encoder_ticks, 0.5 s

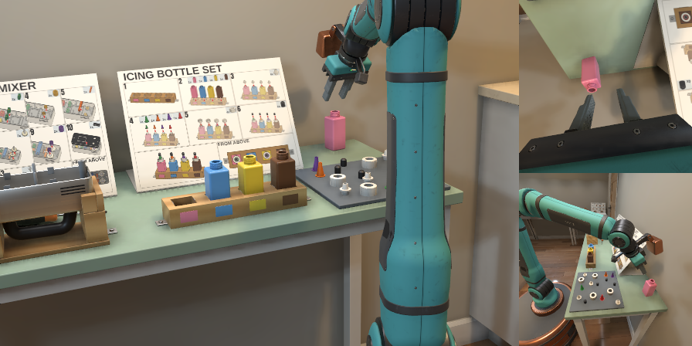R joints 44 0 103 22 47 -39, 611 -443 167, 55 -15 -82, 27 96 0, 40. Camera -494 848 506, 70 -64 -31, -68 -73 -4
2546,2049,3221,2293,2588,1608,40

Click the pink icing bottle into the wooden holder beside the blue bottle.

2571,2101,3207,2388,2525,1499,40
